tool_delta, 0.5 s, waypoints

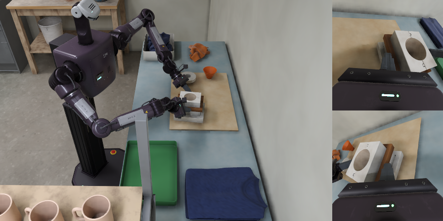R 116 1123 1322, 66 59 47, 25 42 -87, 0. L 137 1123 1479, 62 59 -52, -46 -27 -85, 0. Base. Camera 1232, -1 65 76, 100 1 0

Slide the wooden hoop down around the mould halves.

R496497504501500500501 L496503504498500500501 B500500500
